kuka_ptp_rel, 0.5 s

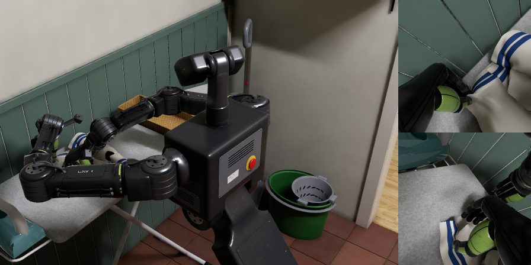R joints 83 -10 -86 84 49 -78 67, 434 217 932, 0 1 -100, 87 49 0, 48, tips 15 15 125, 21 78 125, 4 78 125, -13 79 121, -28 80 109. L joints 87 45 -89 89 64 -60 42, 605 208 930, 0 -1 -100, -99 16 0, 0, tips 14 -38 125, 21 -52 126, 4 -50 126, -13 -47 122, -27 -49 109. Torso joints 386. Base. Camera -701 904 1947, 55 -63 -55, -75 -66 0

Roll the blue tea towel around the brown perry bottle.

R: PTP_REL {A1 -1.57, A2 -2.19, A3 -1.17, A4 -2.87, A5 -1.66, A6 0.72, A7 0.94}
R: GRIP(47.7)
L: GRIP(0.4)
